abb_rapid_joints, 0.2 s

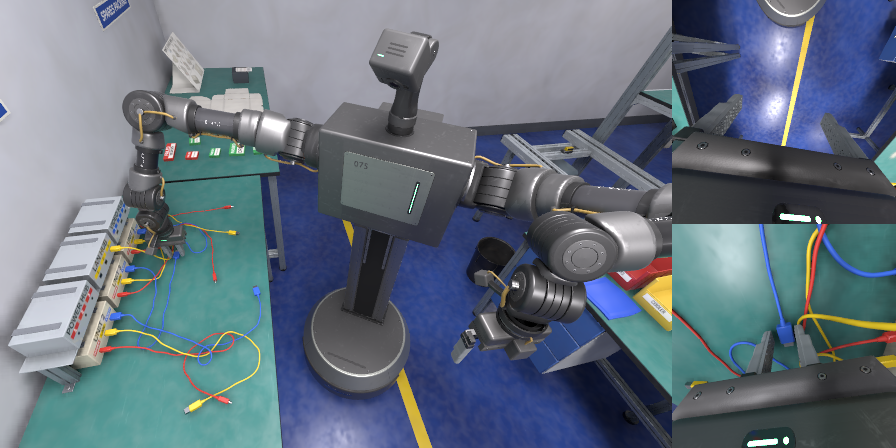R joints -51 111 -12 97 -29 6 -104, 280 -656 20, -7 -4 -100, 54 -84 0, 30. L joints 133 44 -117 133 -73 25 -156, 401 292 312, 0 0 -100, -49 87 0, 110. Torso joints 787. Camera 735 77 883, -67 -22 -71, -35 93 5
T_ROB_R: MoveAbsJ [-50.9,111.1,-12.4,97.1,-29.0,5.6,-103.5], vmax, fine, tool0;
T_ROB_R: g_MoveTo 29.8;
T_ROB_L: MoveAbsJ [133.0,44.3,-117.3,132.8,-73.0,24.5,-156.0], vmax, fine, tool0;
T_ROB_L: g_MoveTo 110.0;
Set_torso [787.3];

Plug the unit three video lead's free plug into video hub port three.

T_ROB_R: MoveAbsJ [-51.7,111.1,-11.8,96.8,-28.9,5.6,-103.5], vmax, fine, tool0;
